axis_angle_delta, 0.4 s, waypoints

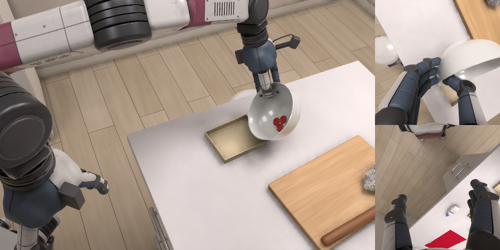R 513 57 292, 0 0 -100, 0 100 0, 126, tips 0 -75 145, 23 74 147, 0 74 147, -23 74 147. L 705 613 104, 39 -4 -92, 27 -95 16, 0, tips 0 9 144, 23 -2 145, 0 -6 146, -23 -2 145. Camera 753 -86 793, -22 58 -78, 93 37 1

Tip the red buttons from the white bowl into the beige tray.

right position: 0.0 0.0 0.0
left position: -0.2 -0.2 0.0; rotation: 0.17 -0.98 -0.02 3.5; thumb: 0.0 -3.0 -2.0; index: 0.0 1.6 -1.0; middle: 0.0 2.1 -1.0; ring: 0.0 1.4 -0.7
